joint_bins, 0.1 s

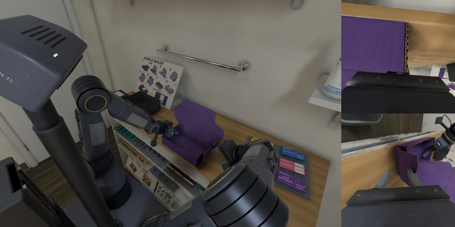R joints 21 11 16 108 23 57 -15, 427 -153 867, 14 66 -74, 0 74 67, 53. L joints -77 34 -68 132 7 -8 9, 468 136 809, 74 1 -67, -1 100 0, 9. Torso joints 320. Base. Camera -38 -356 1433, 57 59 -58, 70 -71 -3

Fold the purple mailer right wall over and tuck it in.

124 129 130 130 128 123 132 132 129 128 129 128 128 128 128 10 128 128 128 128
